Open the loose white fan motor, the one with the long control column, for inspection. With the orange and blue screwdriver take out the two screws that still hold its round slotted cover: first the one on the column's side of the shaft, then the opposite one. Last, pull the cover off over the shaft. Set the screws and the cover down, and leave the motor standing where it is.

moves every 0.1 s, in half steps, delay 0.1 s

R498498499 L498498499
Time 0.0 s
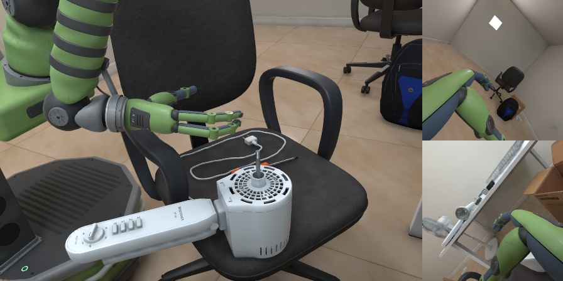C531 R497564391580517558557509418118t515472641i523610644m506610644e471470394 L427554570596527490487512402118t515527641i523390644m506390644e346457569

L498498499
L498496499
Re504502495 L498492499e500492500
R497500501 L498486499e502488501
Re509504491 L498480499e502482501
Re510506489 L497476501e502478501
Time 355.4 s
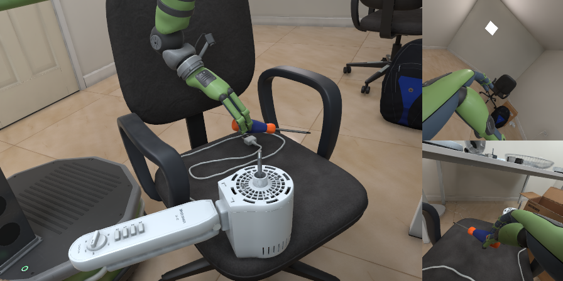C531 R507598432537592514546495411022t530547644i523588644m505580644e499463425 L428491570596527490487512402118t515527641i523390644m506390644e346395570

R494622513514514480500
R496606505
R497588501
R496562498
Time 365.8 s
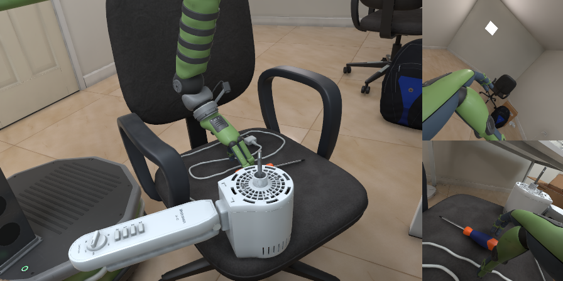C531 R508629433520598509546498411081t518498648i523593643m506594644e496485432 L428491570596527490487512402118t515527641i523390644m506390644e346395570

Rt501512499
Rt501511498
Rt502516499
Rt502515499
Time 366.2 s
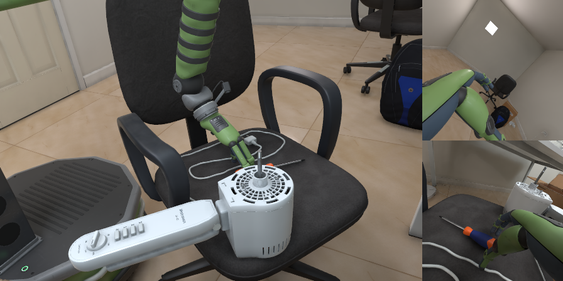C531 R508629433520598509546498411067t520511647i523593643m506594644e496485432 L428491570596527490487512402118t515527641i523390644m506390644e346395570

Rt501511500
R498502499
R498506499
R498512499
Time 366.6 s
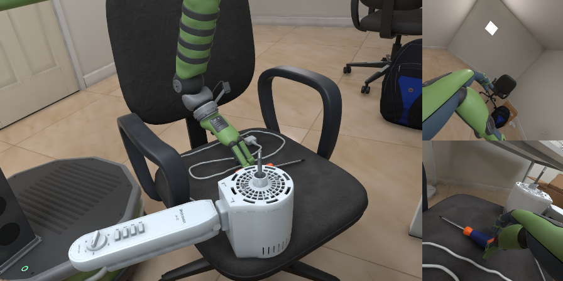C531 R508629433520598509546498411054t521525647i523593643m506594644e496485432 L428491570596527490487512402118t515527641i523390644m506390644e346395570

R500512500
R500512500
R497512501
R497510501
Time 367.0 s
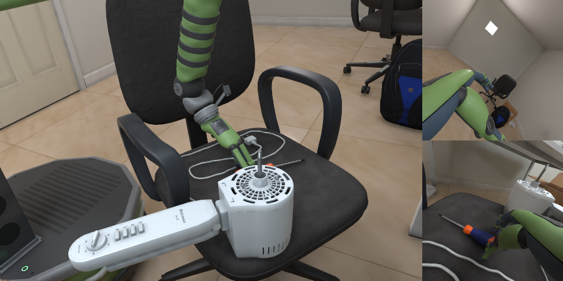C531 R508631433520598509546498411054t521525647i523593643m506594644e496487432 L428491570596527490487512402118t515527641i523390644m506390644e346395570

hold
hold
hold
hold
Rt503526498i500482500m500482499
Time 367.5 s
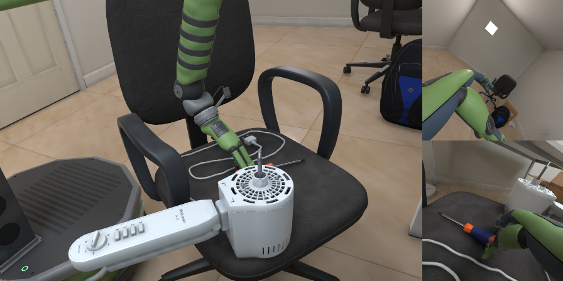C531 R508632434520598509546498411054t521525647i523593643m506594644e495488433 L428491570596527490487512402118t515527641i523390644m506390644e346395570

Rt505541494
Rt505538494i500482500m500483500
Rt505540489i500482499m500487500
Rt504541486m501483498
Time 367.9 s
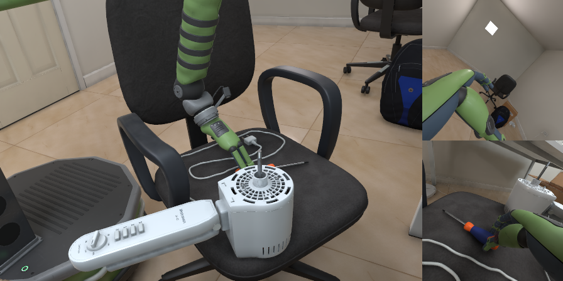C531 R507632434521597509546498411026t525544647i524587645m506582645e495488433 L428491570596527490487512402118t515527641i523390644m506390644e346395570

Rt503541485
Ri499478497
Rt500537485i499477497
Rm500483496
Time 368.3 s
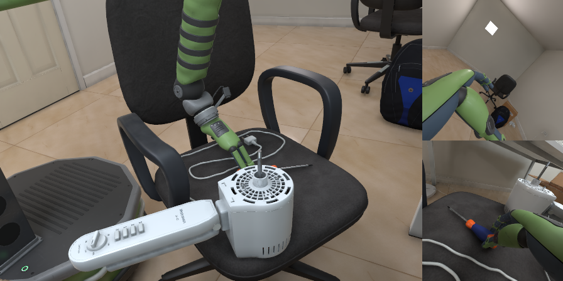C531 R508632434521597509546498411023t529548646i524589645m506583647e495488433 L428491570596527490487512402118t515527641i523390644m506390644e346395570

hold
hold
hold
R498470499
R498440499
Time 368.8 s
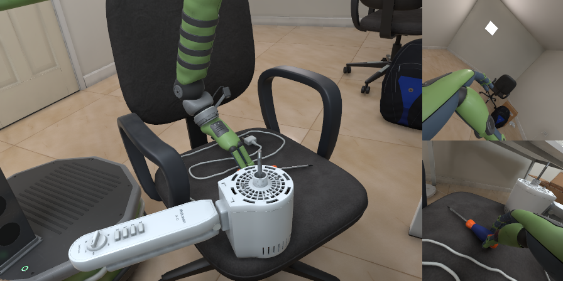C531 R508632434521597509546498411023t529547646i524589645m506583647e495488433 L428491570596527490487512402118t515527641i523390644m506390644e346395570

R501404498499498502500
R499380497498496504500e524386487
R502364492495492511500e523364494
R503358488489486519500e519348503
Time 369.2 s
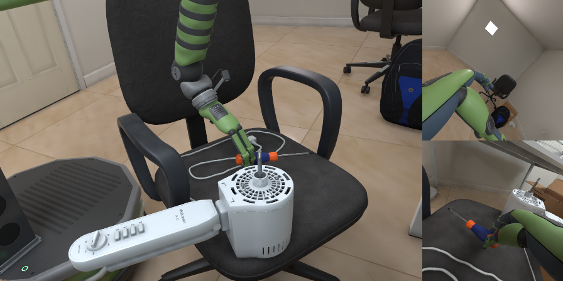C531 R508618433519598508547498412023t529547646i524589645m506583647e498477432 L428491570596527490487512402118t515527641i523390644m506390644e346395570

R507356481483478530500
R509358478479470539500
R508360475476466544500
R508360475475464548500e483338549
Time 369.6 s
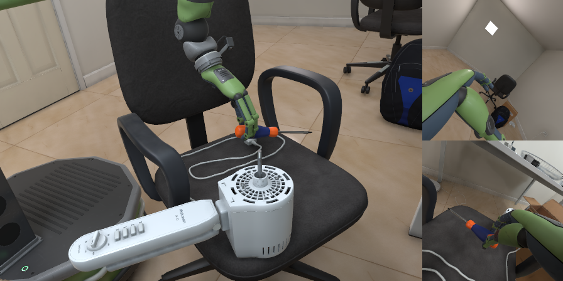C531 R508596430503600501558499418023t529547646i524589645m506583647e501452433 L428491570596527490487512402118t515527641i523390644m506390644e346395570

R508360475475464548500e473346551
R509362473474464549500e465358550
R508366470473464547500e461372548
R505372467472464549500e460390541
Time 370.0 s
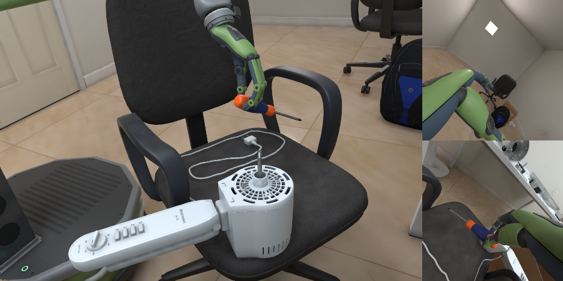C531 R508574425478596484572505431023t529548646i524589645m506583647e497427441 L428491570596527490487512402118t515527641i523390644m506390644e346395570

R503378457469464545500e461408530
R500386445467462544500
R494396430462462542500
R489406417458462540500
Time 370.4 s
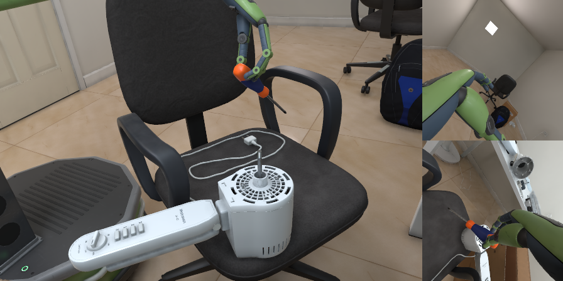C531 R508555416461584463582513445023t529548646i524589645m506583647e491410446 L428492570596527490487512402118t515527641i523390644m506390644e346395570

R487412409457464537500
R485418404456464534500
R484418401456464534500
R483422398456462534500
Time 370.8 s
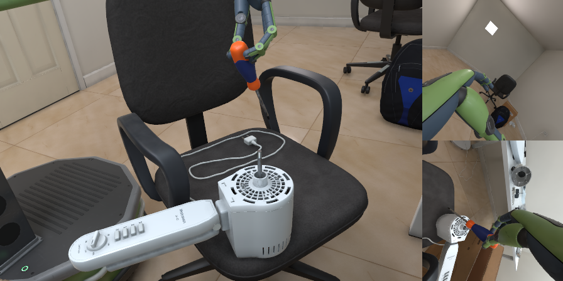C531 R506540401456564437589519458023t529548646i524589645m506583647e488404448 L428491570596527490487512402118t515527641i523390644m506390644e346395570

R484430401457460533500
R482446404458458531500e505508494
R481484415464456524500
R481524430471454519500
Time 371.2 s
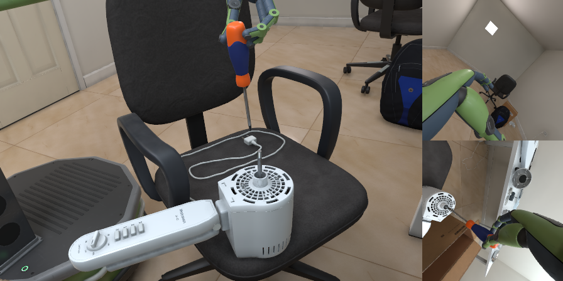C531 R504528384463540416592528473023t529548646i524589645m506583647e487403448 L428491570596527490487512402118t515527641i523390644m506390644e346395570

R483560456481456511500
R487578476490460506500
R489578490497468501500
R491566496500474500500e530578493
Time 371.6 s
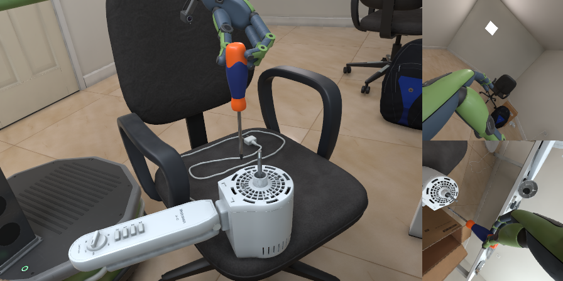C531 R503536376482528406594532491023t529548646i524589645m506583647e493415447 L428491570596527490487512402118t515527641i523390644m506390644e346395570

R492544498e519552489
Re509528491
hold
hold
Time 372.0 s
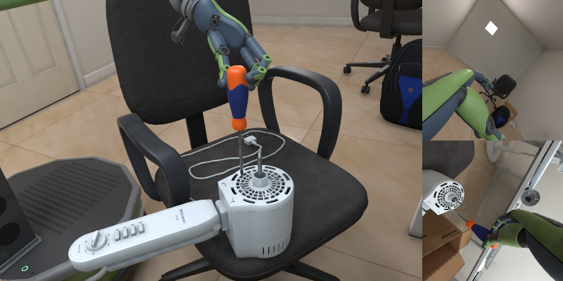C531 R503544376490528405595532500023t529548646i524589645m506583647e497425446 L428491570596527490487512402118t515527641i523390644m506390644e346395570

hold
R499512497
R499524497502500501500
R498524499
R500514500
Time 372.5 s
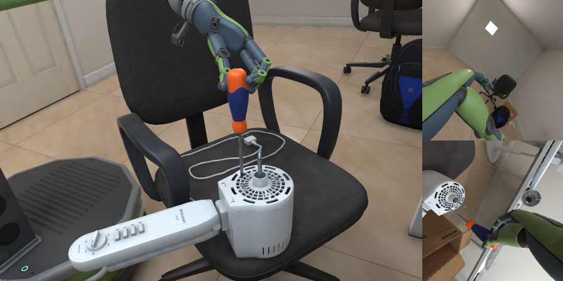C531 R503545376490528405595532500023t529548646i524589645m506583647e498427446 L428491570596527490487512402118t515527641i523390644m506390644e346395570

hold
hold
hold
hold
R498500499
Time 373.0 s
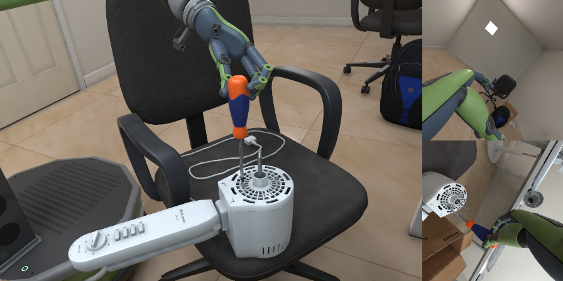C531 R503548376490529405595532500023t529548646i524589645m506583647e498428446 L428491570596527490487512402118t515527641i523390644m506390644e346395570

R498502499
R498504499
R498504499
R497504501
R497504501
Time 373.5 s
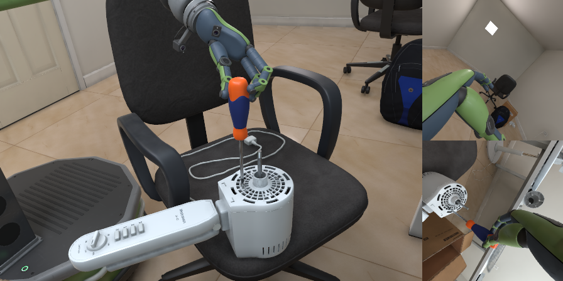C531 R503548376490529405595532500023t529548646i524589645m506583647e498429446 L428491570596527490487512402118t515527641i523390644m506390644e346395570

R498504499
R498504499
R498498499
hold
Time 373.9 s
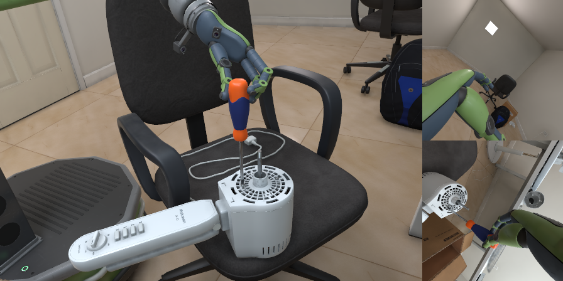C531 R503549376490529405595532500023t529547646i524589645m506583647e499430446 L427491570596527490487512402118t515527641i523390644m506390644e346395570

hold
hold
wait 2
R496494498
R496490498
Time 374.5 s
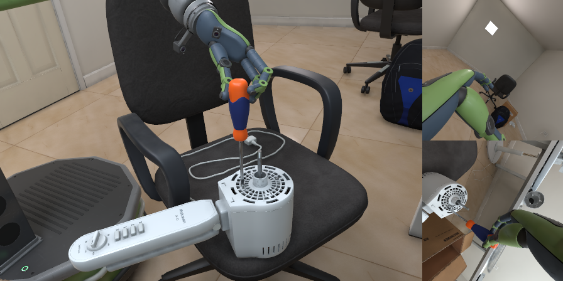C531 R503549376490529405595532500023t529547646i524589645m506583647e499430446 L428491570596527490487512402118t515527641i523390644m506390644e346395570

R496492500501500498500
hold
R496500503
R497504501499502497500
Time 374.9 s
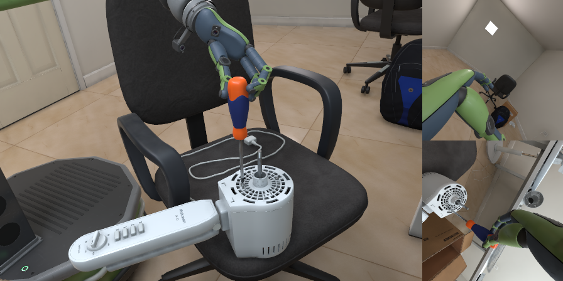C531 R503548376491529405595532500023t529548645i524589645m506583647e498429446 L428491570596527490487512402118t515527641i523390644m506390644e346395570

R497506501
R497504501
hold
hold
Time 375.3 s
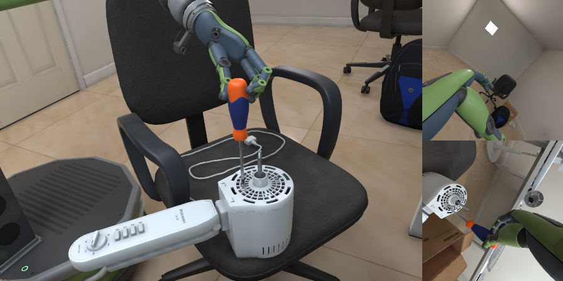C531 R503549376490529405595531499023t529547646i524589645m506583647e499430447 L428491570596527490487512402118t515527641i523390644m506390644e346395570

hold
R497496501
R497494501
hold
R498494499
R498498499
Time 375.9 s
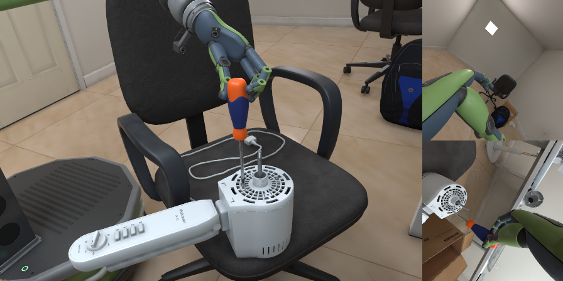C531 R503549376490529405595531499023t529548645i524589645m506583647e499430447 L428492570596527490487512402118t515527641i523390644m506390644e346395570

R498502499
R497504501
hold
hold
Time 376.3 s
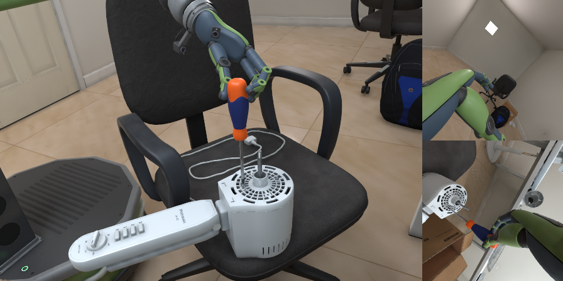C531 R503549376490529405595531499023t529547645i524589645m506583647e499430447 L428491570596527490487512402118t515527641i523390644m506390644e346395570

R497502501
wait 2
R497498501
R497494501
R496494500501498503500
R496494498
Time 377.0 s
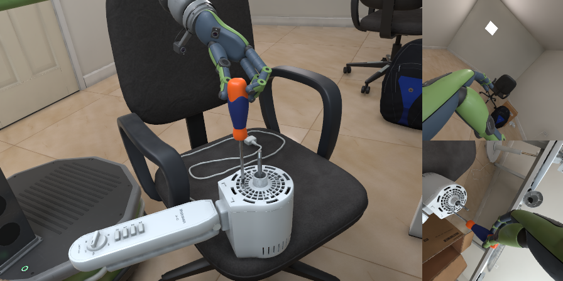C531 R503549377490529405595531499023t529547645i524589645m506583647e499430447 L428492570596527490487512402118t515527641i523390644m506390644e346395570

R496496498
R496500498
R497504501
R497504501
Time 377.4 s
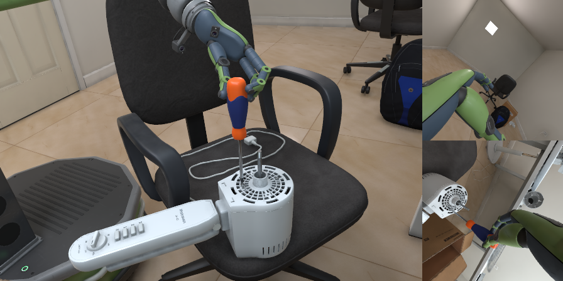C531 R502549376491529405595532500023t529548645i524589645m506583647e499430447 L428491570596527490487512402118t515527641i523390644m506390644e346395570

hold
hold
R497498501
R498494499
hold
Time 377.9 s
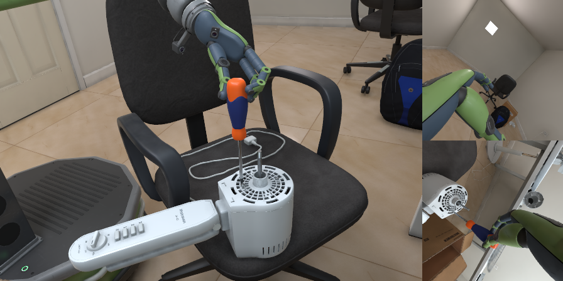C531 R502549377491529405595531500023t529547646i524589645m506583647e499430447 L428491570596527490487512402118t515527641i523390644m506390644e346395570

R499494497
R499498497
R499502497
R498504499
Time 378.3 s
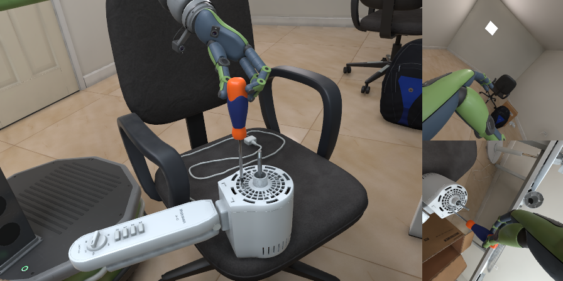C531 R503549376491529405595532500023t529548645i524589645m506583647e499430447 L428491570596527490487512402118t515527641i523390644m506390644e346395570

R496506500500496500500
R493506501500490500500
R491508500500482500500
R489510499500476500500
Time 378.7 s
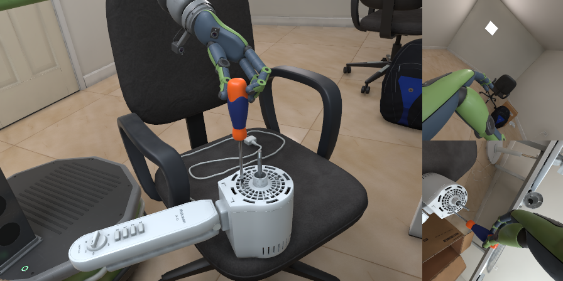C531 R503549376492529405595531502023t529547646i524589645m506583647e499431447 L427491570596527490487512402118t515527641i523390644m506390644e346395570

R488512497502470501500e506528483
R487512496502464501500
R486514493501460503500
R486514493501458503500
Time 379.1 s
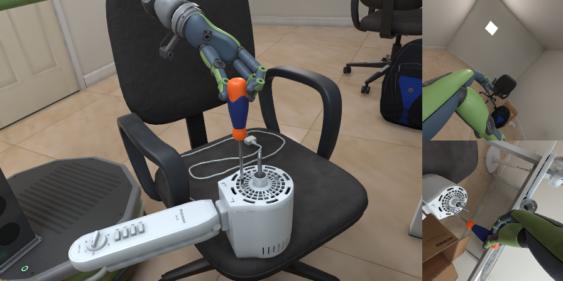C531 R502549376507528404594530515023t527547646i523588645m505583647e500434445 L427492570596527490487512402118t515527641i523390644m506390644e346395570

R488512492503458504500
R489512495503468504500
hold
hold
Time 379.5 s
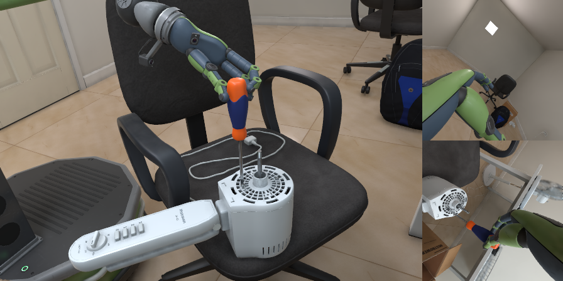C531 R502550375527528408589530535023t527547646i523588645m505583647e501440442 L427492570596527490487512402118t515527641i523390644m506390644e346395570

hold
hold
hold
R494512495500484504500
R492512489500468504500
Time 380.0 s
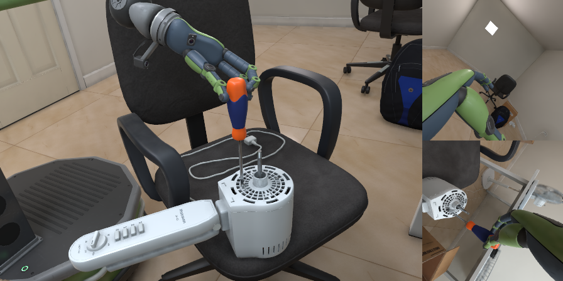C531 R502550375530528409588530538023t526547646i523588645m505583647e501441442 L427492570596527490487512402118t515527641i523390644m506390644e346395570

R489512486499456506500e502554472
R489512486500450504500e503556466
R491512487500448504500
R492512485500450504500
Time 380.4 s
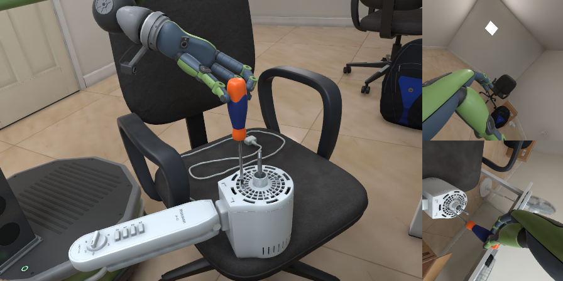C531 R503550373547528416579530554023t526547646i523588645m505583647e501447438 L427491570596527490487512402118t515527641i523390644m506390644e346395570

R495512488500458504500
R495512491500470504500
R496512494500476504500
R496512494499480506500
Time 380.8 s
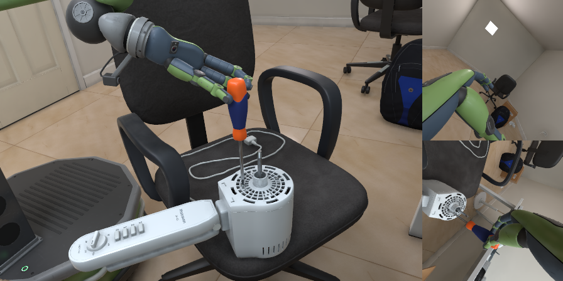C531 R503550372565528430564530571023t526547646i523588645m505583647e501455433 L427491570596527490487512402118t515527641i523390644m506390644e346395570

R496512494497482505500
R496512494498480504500
R497512492498472504500e493528472
R496512489500466504500e489524454
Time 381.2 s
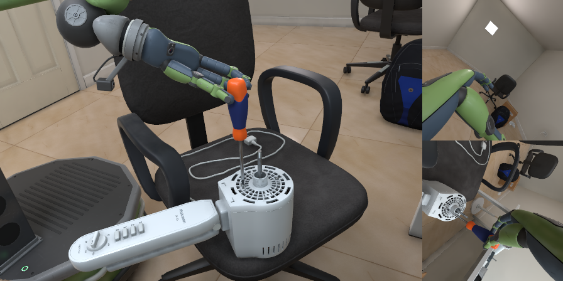C531 R504550372572528437556530577023t526547646i523588645m505583647e501459432 L427491570596527490487512402118t515527641i523390644m506390644e346395570

R496512489500470504500e491518460
Re494510475
hold
hold
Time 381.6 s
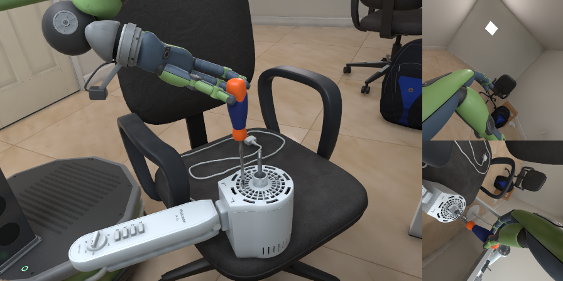C531 R504550371581528448544530585023t526547646i523588645m505583647e499461426 L427491570596527490487512402118t515527641i523390644m506390644e346395570

hold
hold
R496512507498516504500
R496512513498530504500
R497512521498544504500
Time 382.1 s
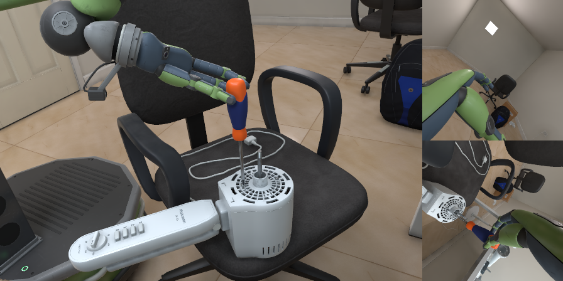C531 R504550371581528449543530585023t526547646i523588645m505583647e499460425 L427491570596527490487512402118t515527641i523390644m506390644e346395570

R497512521498550504500
R497512519498552504500
R496512518500550504500
R496512513500536504500
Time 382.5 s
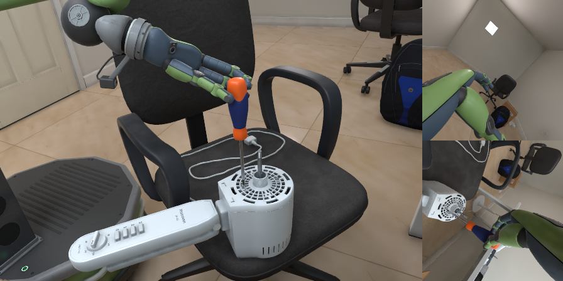C531 R504550373566528430563530572024t526547646i523588645m505583647e500453429 L427491570596527490487512402118t515527641i523390644m506390644e346395570

hold
hold
hold
hold
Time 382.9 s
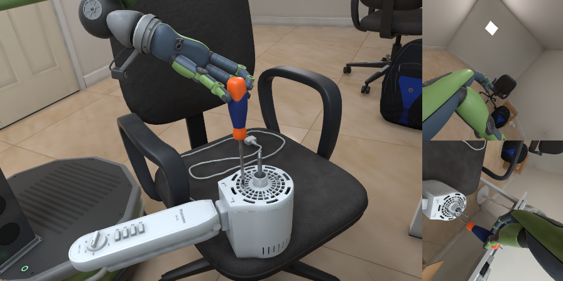C531 R503550374555528421573530562024t526547646i523588645m505583647e500448432 L427491570596527490487512402118t515527641i523390644m506390644e346395570

R495512496500486504500
R495512488497470505500
R494512484497458505500
R494512484498452504500
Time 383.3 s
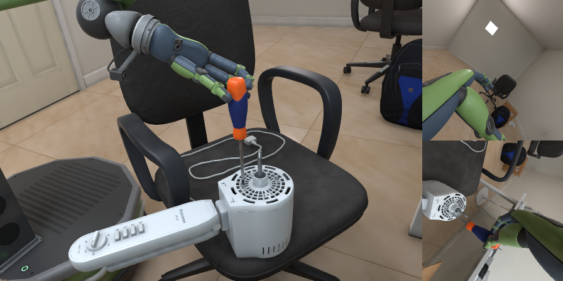C531 R503550374557528423571530564023t526547646i523588645m505583647e500450431 L427491570596527490487512402118t515527641i523390644m506390644e346395570

R494512484500450504500e491548455
R495512482500448504500e489534446
R497512483500448504500e483522434
R500512482498448504500e481522435
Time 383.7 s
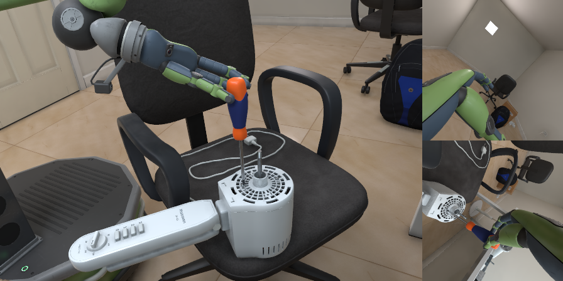C531 R504550372577528442550530581023t526547646i523588645m505583647e499457425 L427491570596527490487512402118t515527641i523390644m506390644e346395570

R501510485498448504500e480512437
R502496483497448501500e479502438
R501494485498448499500e478500440
R503498484500452500500e478500445
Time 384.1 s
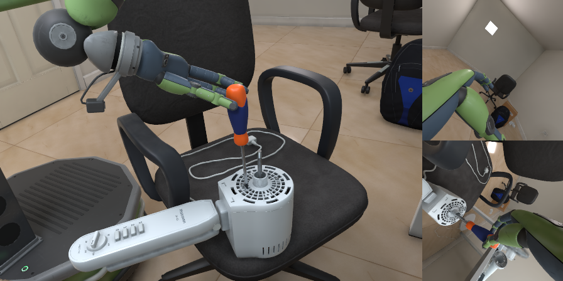C531 R505552371589529466525531592023t529547645i524588645m506582647e496459415 L428491570596527490487512402118t515527641i523390644m506390644e346394570

R502498487500464500500e484502461
Re491496478
hold
hold
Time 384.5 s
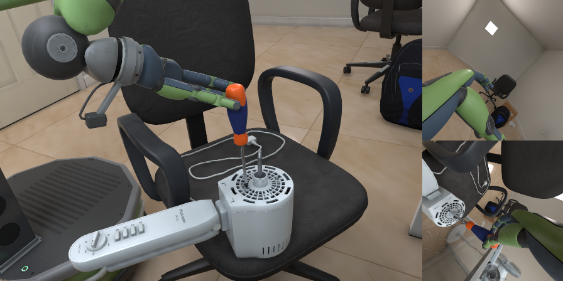C531 R506552370595529486504531595023t529547645i524588645m506582647e493459408 L428491570596527490487512402118t515527641i523390644m506390644e346395570

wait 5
R496500498
hold
hold
hold
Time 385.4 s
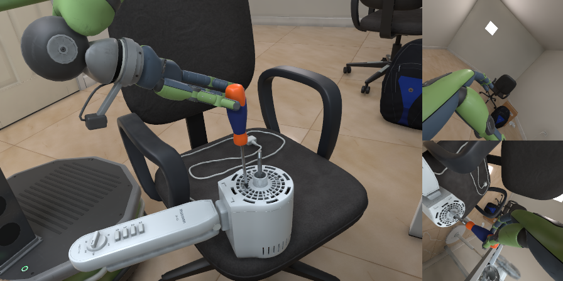C531 R506552370595529487503532595023t529547645i524588645m506582647e493459407 L428491570596527490487512402118t515527641i523390644m506390644e346395570

R497488501
R497478501e497474492
R497468501e495458488
R498468499e495454488
